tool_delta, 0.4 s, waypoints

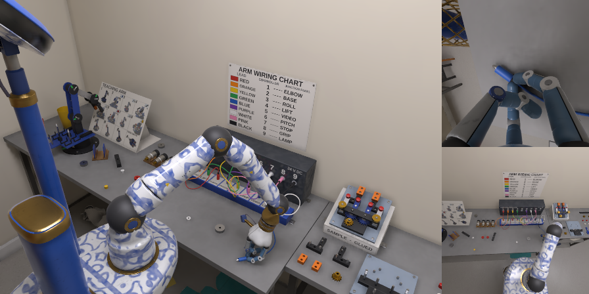R 111 1031 883, -36 93 -11, 89 38 25, 14, tips 0 28 101, 9 0 142, -8 -1 143. Base. Camera 1841, 0 53 85, 100 -1 0

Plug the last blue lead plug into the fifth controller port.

R500498496500500500486t500500500i487502494m513501493 B500500500
